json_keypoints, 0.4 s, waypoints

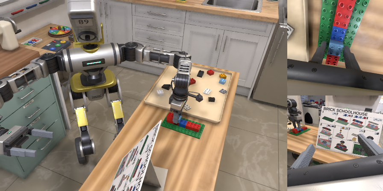R 640 -246 213, 40 91 -7, 87 -36 33, 110. L 497 322 43, 0 0 -100, 72 -69 0, 44. Base. Camera 1235 -91 818, -75 25 -61, 31 95 1
{"right": {"points": [591.7, -355.8, 222.0, 582.9, -223.0, 191.9, 696.5, -269.3, 234.7]}, "left": {"points": [496.3, 322.0, 163.4, 519.8, 299.8, 43.5, 473.9, 343.8, 43.2]}, "base": [0.0, 0.0, 0.000]}

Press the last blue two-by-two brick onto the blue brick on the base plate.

{"right": {"points": [591.5, -356.0, 222.1, 582.7, -223.2, 192.0, 696.4, -269.6, 234.8]}, "left": {"points": [494.6, 323.6, 184.0, 518.2, 301.4, 64.2, 472.2, 345.2, 63.9]}, "base": [-0.2, 0.0, 0.000]}
